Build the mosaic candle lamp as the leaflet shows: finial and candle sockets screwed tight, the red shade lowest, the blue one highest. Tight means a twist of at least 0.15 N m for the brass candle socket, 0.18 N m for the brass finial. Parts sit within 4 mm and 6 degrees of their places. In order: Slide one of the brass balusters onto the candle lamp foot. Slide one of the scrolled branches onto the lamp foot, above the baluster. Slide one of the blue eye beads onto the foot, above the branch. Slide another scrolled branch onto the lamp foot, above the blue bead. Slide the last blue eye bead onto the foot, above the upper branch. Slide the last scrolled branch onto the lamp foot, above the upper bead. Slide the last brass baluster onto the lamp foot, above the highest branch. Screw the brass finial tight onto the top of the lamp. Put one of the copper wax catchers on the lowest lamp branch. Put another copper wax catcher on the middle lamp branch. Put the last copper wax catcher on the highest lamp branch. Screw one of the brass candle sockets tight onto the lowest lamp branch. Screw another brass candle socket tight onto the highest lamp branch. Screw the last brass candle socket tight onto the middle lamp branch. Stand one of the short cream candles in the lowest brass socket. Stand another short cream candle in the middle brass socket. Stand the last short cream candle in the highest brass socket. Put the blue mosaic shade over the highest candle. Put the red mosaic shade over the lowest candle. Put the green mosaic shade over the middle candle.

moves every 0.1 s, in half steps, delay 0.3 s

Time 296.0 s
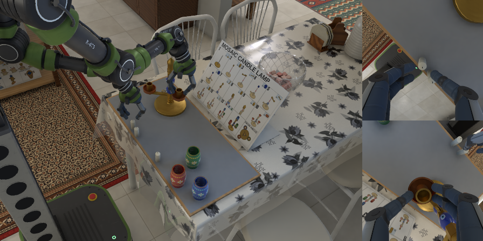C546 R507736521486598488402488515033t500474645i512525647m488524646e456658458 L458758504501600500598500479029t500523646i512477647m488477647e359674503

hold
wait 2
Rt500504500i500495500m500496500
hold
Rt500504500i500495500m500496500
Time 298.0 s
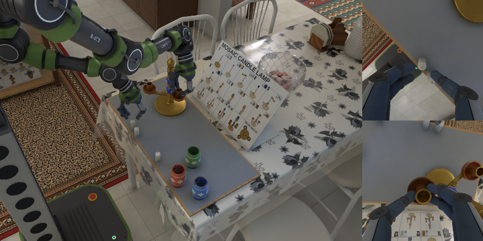C546 R507736521482598502438487577019t500481645i512516646m488516646e462651464 L458758504500600500598500479029t500523646i512477647m488477647e359674503

R494498497500640502500
R494496497500640502500
R494496499500638502500
R494496499502638502500
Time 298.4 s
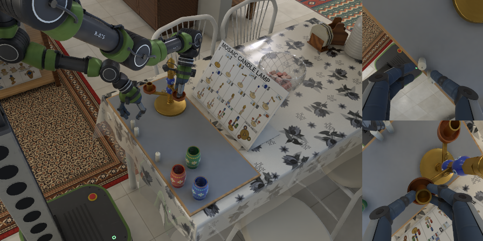C546 R507736520489598515517487598018t500481645i512516646m488516646e468649464 L458758504501600500598500479029t500523646i512477647m488477647e359674503

R494496501502638502500
R494496501502640500500
R496496501502640500500t500510496i500492497
R496496503502638500500t500508497i500494498m500494498
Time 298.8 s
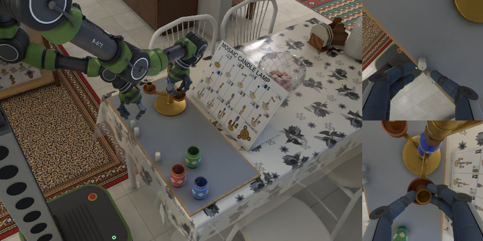C546 R506736520504598518585488552018t500481645i512516647m488516646e466655456 L458758504501600500598500479029t500523646i512477647m488477647e359674503

R496496503502638500500
R498498504502638500500
R498498502502638500500
R498498502502638500500
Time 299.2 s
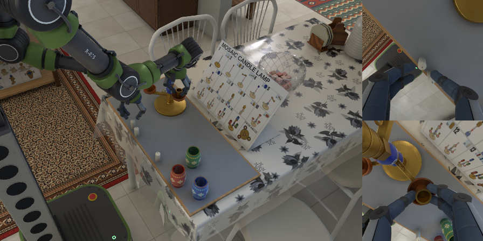C546 R506736521516598509595487470018t500481645i512516647m488516646e458663446 L458758504501600500598500479029t500523646i512477647m488477647e359674503

R500496502502638500500
R500496502502634498500t500510497i500493498
R502496502502628498500t500512496i500491497m500492497
R500496502502592498500t500513496m500491497
